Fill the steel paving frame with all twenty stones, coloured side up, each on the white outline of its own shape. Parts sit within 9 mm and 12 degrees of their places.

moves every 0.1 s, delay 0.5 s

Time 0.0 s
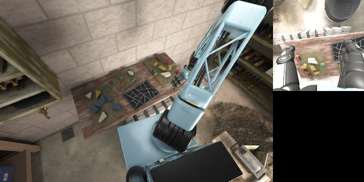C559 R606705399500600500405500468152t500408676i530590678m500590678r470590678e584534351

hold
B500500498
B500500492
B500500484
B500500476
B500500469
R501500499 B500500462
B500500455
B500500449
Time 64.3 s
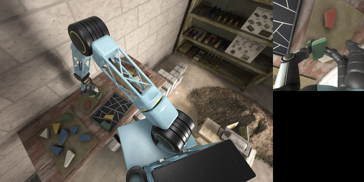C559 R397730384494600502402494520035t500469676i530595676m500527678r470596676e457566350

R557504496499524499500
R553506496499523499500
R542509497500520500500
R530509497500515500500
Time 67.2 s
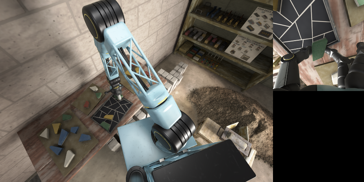C559 R457736380498600504457495590035t500469676i530620660m500527678r470621661e473555356

R500511499
R500508500
R500504501
R500501500
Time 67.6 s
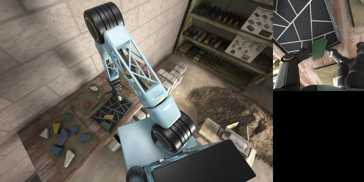C559 R457742380498600504457496590035t500469676i530620660m500527678r470621661e471560358

hold
hold
R501500500
hold
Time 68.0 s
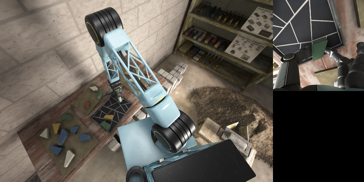C559 R457747380498600504457496590035t500469676i530620660m500527678r470621661e470564361

hold
hold
Rt500508498i500501499m500488497
Rt500501500i500501500m500499500r500501500
R500500500t500499500i500500501m500501500
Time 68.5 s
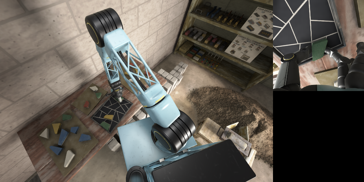C559 R457747380498600504457496590035t500469676i530620660m500527678r470621661e470565361

Ri500499501
Rt500499500i500499500
Rm500501500r500499501
Rt500496500i500500499m500504500
hold
Ri500501500r500501499
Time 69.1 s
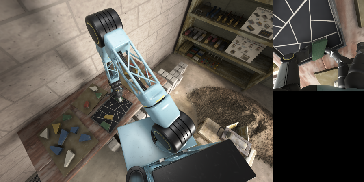C559 R457747380498600504457496590038t500468676i530622659m500529678r470620661e470565361

Rt500499500i500503499r500503498
Ri500503498m500501500r500504497
Rt500501500
Ri500501499r500502498
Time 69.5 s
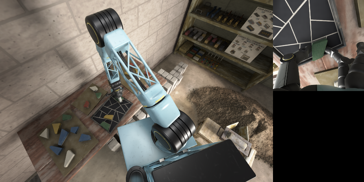C559 R457747380498600504457496590041t500466676i530620660m500531678r470620661e470565361

Ri500503497
Ri500503497
R500494500t500497500i500505496m500503500
R500484500t500493500m500507500
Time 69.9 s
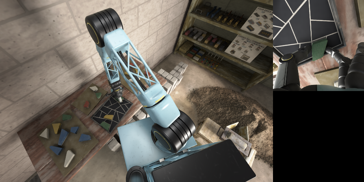C559 R457747380498600504457496590047t500463676i530624658m500533678r470623659e470565361

R495472499500501500500t500490500m500510500
R487462497499502500500t500489500i500503497m500511500
R473464494499504500500t500488500m500511500
R458473491500506499500t500489500m500510500
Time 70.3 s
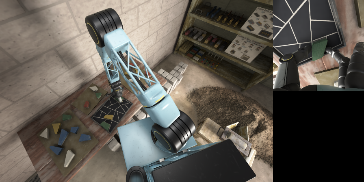C559 R457747380498600504457496590046t500464676i530621661m500534678r470624657e470565361

R446485489500507499500t500492500i500503497m500507500
R439494487500507499500
R439500487500507499500
R439501487500507500500
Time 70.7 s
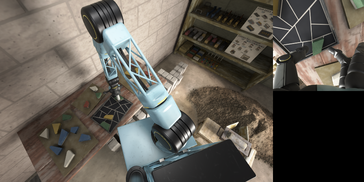C559 R453734379497600503459496591067t500454676i530623658m500545678r470625657e471555355

R438501487500507500500
R438501487500507500500
R440503487500507501500
R443506487500507501500
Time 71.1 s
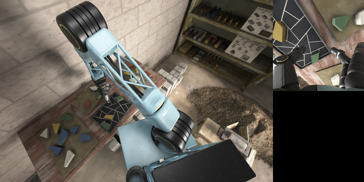C559 R429728374499600503469497595084t500445676i530622659m500553678r470625657e460552339

R451508490500507500500
R462508492500505500500
R475507495500503501500
R487506497
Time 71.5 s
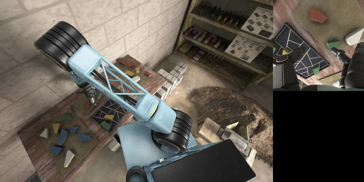C559 R403729368500600502480498598085t500445676i530622659m500553678r470625657e445560325

R495503500500501501500
hold
R501500500
hold
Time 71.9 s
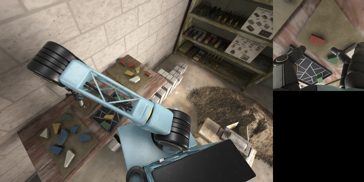C559 R383732364501600502489498599085t500445676i530622659m500553678r470625657e435570316

hold
hold
R501506500t500503500i500502498m500497500
R501512499t500505500m500495500
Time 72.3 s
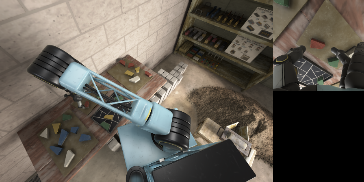C559 R381733363500600502490498599085t500445676i530622659m500553678r470625657e433573315

R501518499
R501519500500499500500t500505500i500503497m500495500
R501516500t500505500m500495500
R500511500t500505500m500495500
R500506500t500505500m500495500
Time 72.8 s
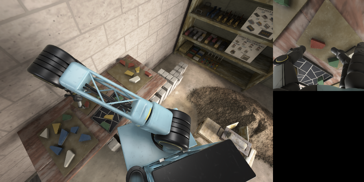C559 R381734363500600502490498599084t500445676i530622659m500553678r470625657e433574316

R501503500t500505500m500495500
Rt500505500m500495500
Rt500505500m500495500
Rt500505500m500495500
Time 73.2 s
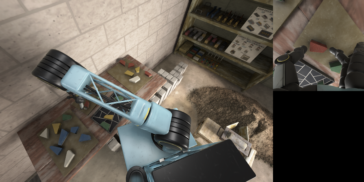C559 R381742363500600501489499599073t500451676i530621660m500547678r470625657e431579317

Rt500503499m500495499r500499501
Rt500509498i500500499m500485497r500495505
Rt500515497i500496503m500476494r500493506
Rt500516496i500494505m500475493r500492507
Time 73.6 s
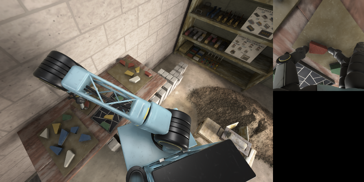C559 R381744363500600501489499599062t500456676i530621660m500541678r470625657e431581318

Rt500517496i500495504m500475493r500491507
R500498500i500496503r500493505
R500492500i500496503r500494504
R501483500r500496503e502488492
R502475499501499500500r500495503e505481491
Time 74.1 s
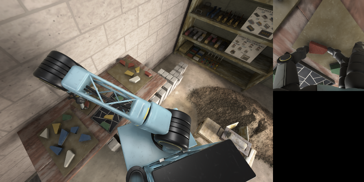C559 R381744363500600502489499599057t500458676i530617664m500539678r470620661e431580318

R504470496501496500500e509475493
R514475490500488500500i500499501r500498501e513472497
R525483482499480500500r500497501
R538492473499474500500
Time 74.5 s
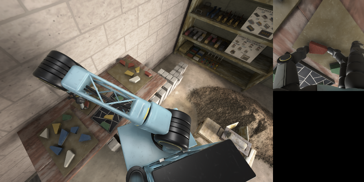C559 R381743363500600501489499599056t500459676i530611669m500538678r470610669e431580318

R546496467500470500500r500496502
R550499463500468499500r500494503
R550499462499468499500
R550500463499468499500
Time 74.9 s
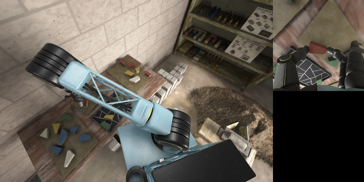C559 R383733362499600503484497599056t500459676i530609670m500538678r470605672e435569315

R550500464499468499500r500497501
R548502464499468499500
R544505467499470499500
R536507474499475499500
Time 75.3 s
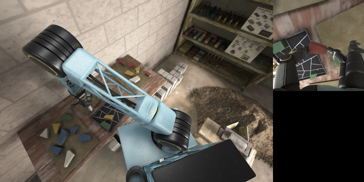C559 R400730350498600502446497584056t500459676i530606671m500538678r470602673e443557317

R527507480500480499500
R516506488500488499500
R508504494499495499500
hold
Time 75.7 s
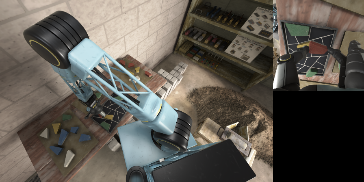C559 R421730334498600501413497549056t500459676i530606671m500538678r470596676e450550319

R501500501500500500500
hold
hold
hold
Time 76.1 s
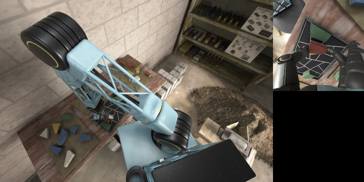C559 R435733323498600501401498515056t500459676i530606671m500538678r470595676e449550317

hold
hold
hold
Ri500504498m500475493r500510495
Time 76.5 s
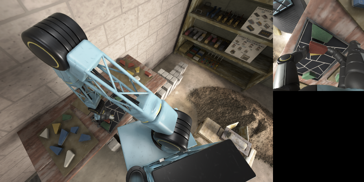C559 R437734322498600500401498513056t500459676i530606671m500538678r470595676e448551318

hold
Ri500503498r500510495
Ri500506495r500509494
Ri500506496r500509494
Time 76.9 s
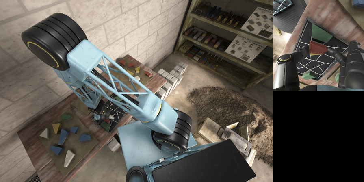C559 R437734323498600500401498513056t500459676i530606671m500538678r470595676e448551318

Rr500509494
Ri500504497r500509494
Ri500503497r500509493
hold
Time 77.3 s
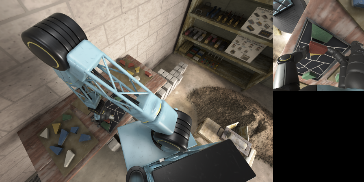C559 R437734323498600500401498513056t500459676i530611668m500538678r470606671e448551318

hold
R500501501499501500500
R500503502498501499500
R500506502498501499500
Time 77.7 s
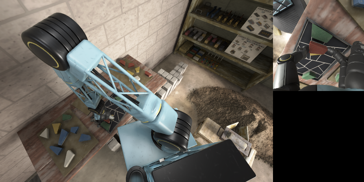C559 R437734323498600500401498513056t500459676i530613667m500538678r470617663e448551318

R500509501498501500500
R501512500
R501514500
R500515500
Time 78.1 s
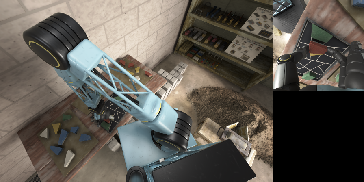C559 R437735323498600500401498514056t500459676i530610669m500538678r470622659e449551319

R500514500
R500511500
R501508500
R501504500
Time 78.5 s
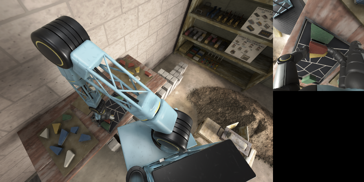C559 R437739323499600497401499515056t500459676i530610669m500538678r470622659e448555323

R501502500
hold
R500500500
hold
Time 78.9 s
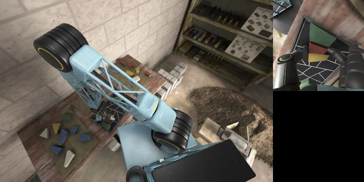C559 R437745323499600497401499515056t500459676i530610669m500538678r470622659e444561325

hold
Rt500512497i500503498m500481495r500503497
Rt500504499i500501499m500493499r500501499
Rt500499500i500501500m500501500r500499501
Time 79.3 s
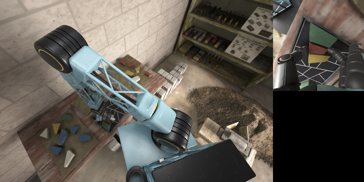C559 R437746323499600497401499515056t500459676i530610669m500538678r470622659e443562325

hold
Ri500501499r500499501
Rt500499500i500499501m500501500
Rt500497500i500497502m500503500
Rt500496500i500498501m500504500
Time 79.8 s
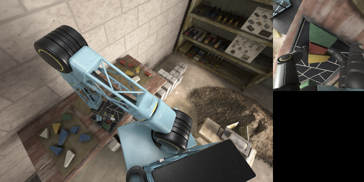C559 R437746323499600497401499515057t500458676i530610669m500539678r470624657e443562325

Rt500497500i500501500m500503500
Rt500499500i500510493r500501499
Ri500513490r500502499
Ri500511491
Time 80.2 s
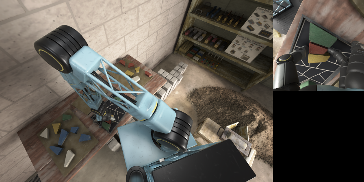C559 R437746323499600497401499515061t500456676i530610669m500541678r470622659e443562325

Rr500501499
Ri500509492
hold
R500498500r500501499
R500490500
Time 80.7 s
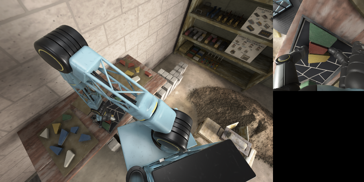C559 R437746323499600497401499515067t500454676i530616664m500544678r470623658e443562325

R499480499
R492469497
R481464493
R465470487500499499500
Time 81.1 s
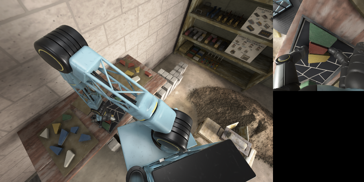C559 R437746323499600497401499515067t500454676i530622660m500544678r470624657e443562325

R452480482501499500500
R443491478501499500500
R440497477
R439500477500499500500
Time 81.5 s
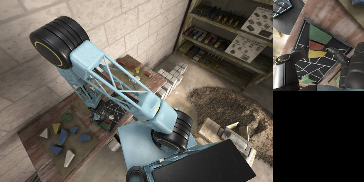C559 R434736322499600498401499515067t500454676i530623659m500544678r470624657e447554322

R439501477501498501500
R439500477
R439500477
R439501478500499501500
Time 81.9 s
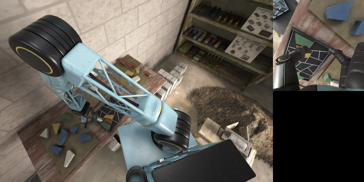C559 R413729314499600498401499514067t500454676i530623659m500544678r470624657e447549311

R440503477
R443505478501498502500
R448507480
R459509484
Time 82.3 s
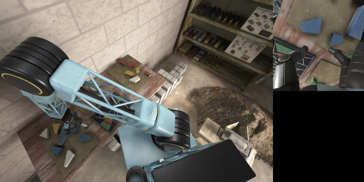C559 R390729305499600499401499512067t500454676i530623659m500544678r470624657e439555299

R470510489
R483507495
R493504498
R499502500500499501500
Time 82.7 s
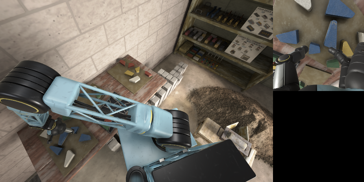C559 R361730294499600500400499510067t500454676i530623659m500544678r470624657e431566291

hold
hold
hold
hold
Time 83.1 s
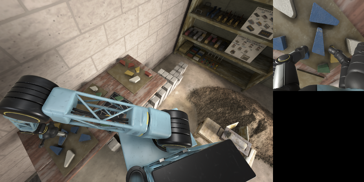C559 R350733290499600500400499510067t500454676i530623659m500544678r470624657e426576287

hold
R500505499t500502500i500502498m500498500
R500511498t500505500m500495500
R500517499
R500518500t500505500m500495500
R501515500t500505500m500495500
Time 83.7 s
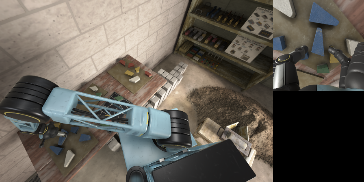C559 R349734290498600500400498509067t500454676i530623659m500544678r470624657e425577287

R500510500t500505500m500495500
R501506500t500505500m500495500
R501503500t500505500m500495500
Rt500505500m500495500
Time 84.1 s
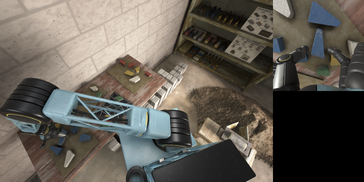C559 R349738289498600500400498509060t500457676i530622659m500540678r470624657e424580287

Rt500505500m500495500
Rt500505500m500495500
Rt500501500m500499500
Rt500505499i500502498m500491498r500498502
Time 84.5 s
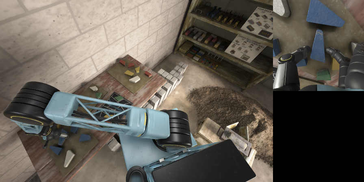C559 R349743289498600500400498509050t500462676i530622660m500535678r470624657e423584287

Rt500511497i500498502m500482495r500494505
Rt500516495i500494505m500476491r500493506
Ri500492506r500492506
R501498500t500517495i500492506m500476492r500492506
R500492500i500494504r500492506
